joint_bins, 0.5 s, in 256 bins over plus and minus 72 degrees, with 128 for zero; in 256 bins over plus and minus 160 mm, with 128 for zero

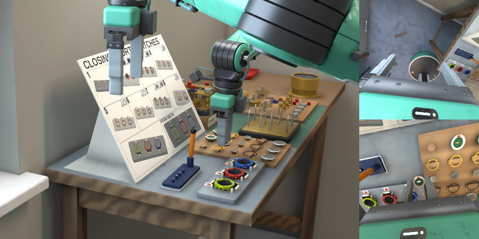R joints 104 51 -115 118 -90 74 -104, 507 -243 60, 1 -1 -100, -20 -98 1, 30. L joints 117 37 -101 86 -69 97 -132, 629 216 309, 0 0 -100, 0 -100 0, 110. Torso joints 580. Base. Camera 373 1141 545, 17 -94 -30, -98 -19 4

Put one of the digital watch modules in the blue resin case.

125 121 130 141 123 127 150 62 128 128 128 128 128 128 128 255 128 128 128 128
